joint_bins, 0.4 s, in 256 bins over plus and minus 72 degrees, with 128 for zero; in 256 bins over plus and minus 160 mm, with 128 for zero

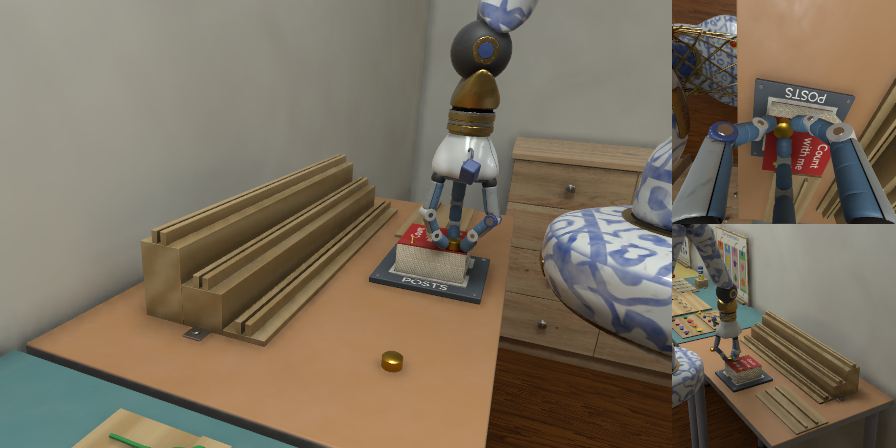R joints 1 16 10 141 -7 22 35, 346 41 76, 1 0 -100, 94 -34 1, 19, tips 0 -18 146, 15 9 146, -15 9 146. Torso joints 498. Base. Camera 277 701 301, 34 -89 -31, -93 -37 5

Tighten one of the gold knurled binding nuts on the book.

108 128 106 128 145 129 199 9 128 128 128 129 129 129 128 128 128 128 128 128 128
